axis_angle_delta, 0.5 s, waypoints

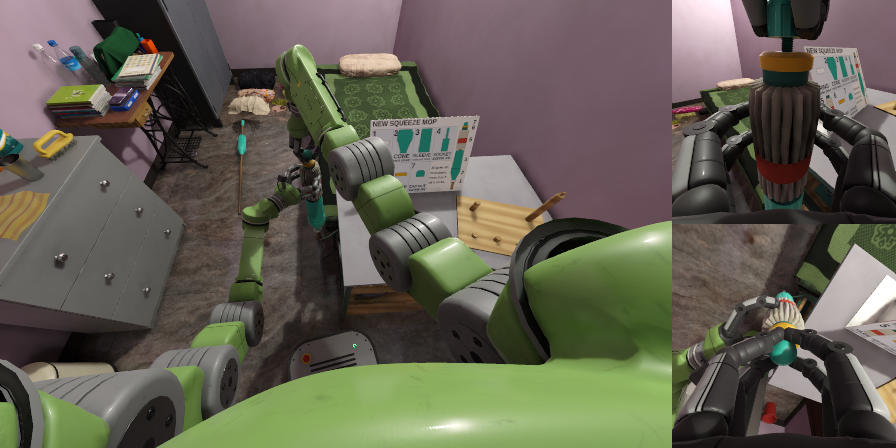R 679 -60 1080, 0 0 -100, 33 -95 0, 0, tips 19 -5 144, 18 6 143, -18 11 145, -18 -13 145. L 676 -55 983, 64 -77 -9, -77 -64 0, 65, tips 19 40 146, 18 -40 146, -18 -40 146, -18 41 146. Base. Camera 97 -15 1602, 50 -12 -86, -23 -97 0

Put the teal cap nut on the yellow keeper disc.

right position: 0.0 0.0 -0.1; rotation: 0.01 0.00 -1.00 36.6; thumb: -0.1 0.6 -0.3; index: 0.0 -1.0 -0.5; middle: 0.0 -1.5 -0.7; ring: 0.0 1.7 -0.7
left position: -0.1 0.1 -1.2; rotation: 0.50 0.66 0.55 0.7; gripper: 5.0; thumb: 0.0 -4.0 -1.4; index: 0.0 5.7 -2.6; middle: 0.0 5.6 -2.5; ring: 0.0 -5.6 -2.5
base: 0.0 -0.1 0.0
